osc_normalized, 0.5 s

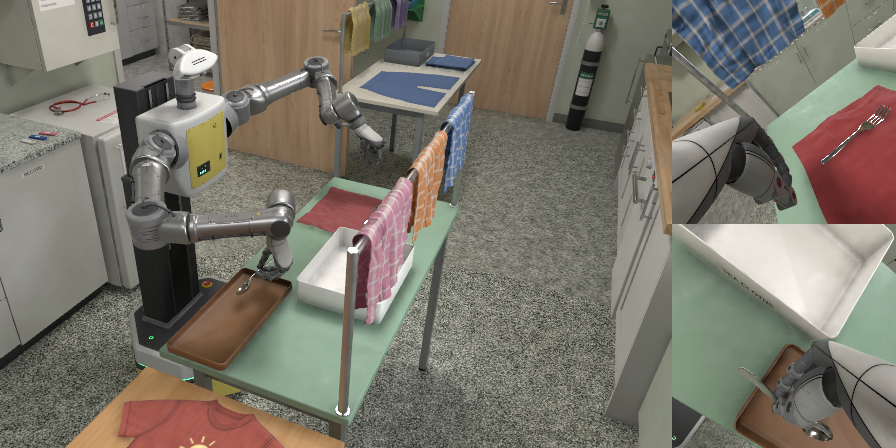R 529 -357 889, -71 0 -71, 71 -4 -71, 0, tips 18 45 134, 24 58 135, 6 58 135, -11 53 131. L 611 295 955, 0 1 -100, -100 1 0, 0, tips 19 -44 122, 19 -57 124, 7 -47 73, -11 -44 65. Base. Camera 1212 -1530 1847, -32 80 -51, 92 39 4

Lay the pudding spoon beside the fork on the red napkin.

[0.005, 0.021, 0.008, -0.002, 0.000, 0.000, 1.00, -0.006, 0.000, 0.000, 0.000, 0.000, 0.000, 0.000, 0.000, 0.000, 0.000, 0.000, 0.000, 0.004, 0.021, -0.009, 0.000, 0.000, 0.000, 0.99, 0.000, 0.000, 0.000, 0.000, 0.000, 0.000, 0.000, 0.000, 0.000, 0.000, 0.000, 0.000, 0.110, 0.608, -0.007]
